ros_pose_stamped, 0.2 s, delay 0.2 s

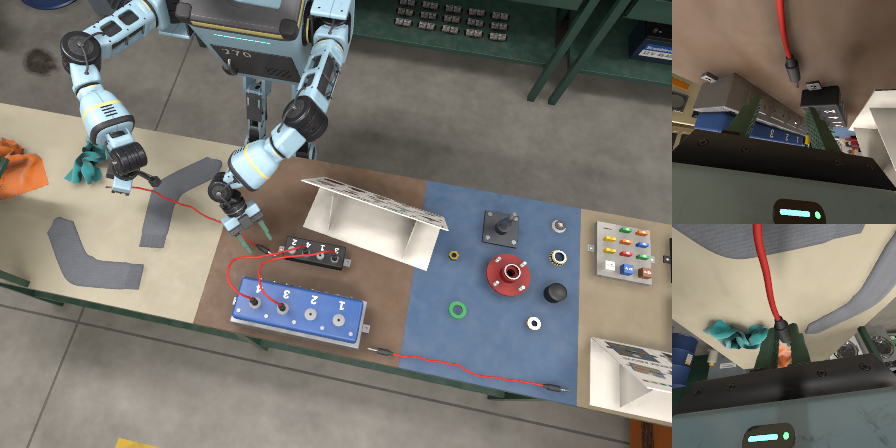R 593 -297 148, 9 -49 -87, 98 19 -1, 16. L 661 144 74, 46 52 -72, -75 67 0, 62. Base. Camera 1051 478 1410, -35 -8 -93, -21 98 -1
right_pose: {position: {x: 0.5933, y: -0.2966, z: 0.1477}, orientation: {x: 0.613, y: 0.747, z: -0.167, w: 0.199}}
right_gripper: {position: 0.0163}
left_pose: {position: {x: 0.6608, y: 0.1436, z: 0.0735}, orientation: {x: -0.378, y: 0.847, z: 0.155, w: 0.342}}
left_gripper: {position: 0.0622}
base: {forward: 0.0000, left: 0.0000, turn_left: 0.000}

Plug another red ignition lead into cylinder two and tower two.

right_pose: {position: {x: 0.5933, y: -0.2967, z: 0.1479}, orientation: {x: 0.613, y: 0.747, z: -0.166, w: 0.199}}
right_gripper: {position: 0.0000}
left_pose: {position: {x: 0.6565, y: 0.1454, z: 0.0336}, orientation: {x: -0.379, y: 0.847, z: 0.151, w: 0.342}}
left_gripper: {position: 0.0442}
base: {forward: 0.0000, left: 0.0001, turn_left: 0.000}
